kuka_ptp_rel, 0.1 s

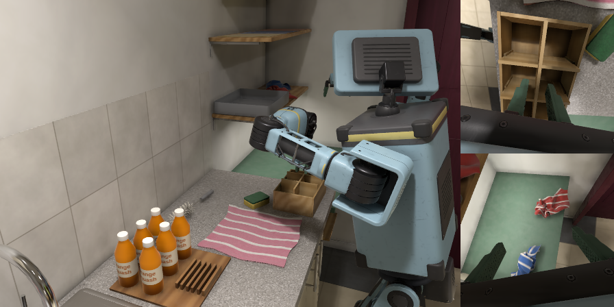R joints 18 121 11 109 87 -85 77, 407 -550 1284, 35 -50 -79, -82 -58 0, 110. L joints 115 -1 -96 93 -79 83 7, 362 -93 1060, 1 0 -100, 100 7 1, 29. Torso joints 493. Base. Camera -213 1161 1659, 56 -75 -36, -81 -59 -2

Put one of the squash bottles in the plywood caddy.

L: PTP_REL {A1 0.10, A2 -0.08, A3 0.52, A4 0.06, A5 0.12, A6 0.43, A7 -3.24}
L: GRIP(31.6)
